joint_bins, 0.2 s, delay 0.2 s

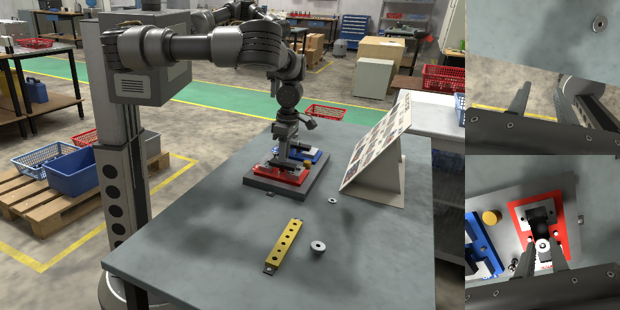R joints 98 15 -113 96 -69 5 8, 524 -129 947, 0 0 -100, -31 -95 0, 24. L joints 117 57 -129 111 -70 8 -58, 459 431 1001, 0 0 -100, -31 -95 0, 40. Torso joints 791. Base. Camera 513 -1127 1422, -14 89 -44, 98 17 3

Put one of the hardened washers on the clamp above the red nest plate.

128 128 128 128 128 128 128 0 128 128 128 128 128 128 128 94 128 128 128 128
